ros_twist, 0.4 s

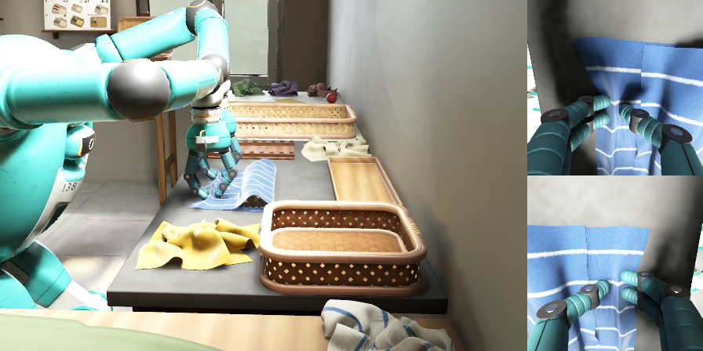R 452 -88 17, 4 -1 -100, -100 0 -4, 12, tips 0 -15 144, 12 14 146, -12 15 146. L 450 60 17, 4 0 -100, 100 -1 4, 10, tips 0 13 144, 12 -13 146, -12 -14 146. Base. Camera 609 -1269 391, -4 96 -27, 100 4 0

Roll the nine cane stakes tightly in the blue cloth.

right_twist: {linear: {x: 0.007, y: 0.000, z: 0.001}, angular: {x: 0.00, y: 0.00, z: 0.00}}
right_gripper: {position: 0.004}
right_thumb: {thumb_x: 0.000, thumb_y: -0.002, thumb_z: 0.001}
right_index: {index_x: 0.000, index_y: -0.002, index_z: 0.001}
right_middle: {middle_x: 0.000, middle_y: -0.002, middle_z: 0.001}
left_twist: {linear: {x: 0.008, y: 0.000, z: 0.000}, angular: {x: 0.00, y: 0.00, z: 0.00}}
left_gripper: {position: 0.006}
left_thumb: {thumb_x: 0.000, thumb_y: -0.007, thumb_z: -0.002}
left_index: {index_x: 0.000, index_y: 0.004, index_z: 0.000}
left_middle: {middle_x: 0.000, middle_y: 0.005, middle_z: -0.002}
cmd_vel: {linear: {x: 0.000, y: 0.000}, angular: {z: 0.000}}
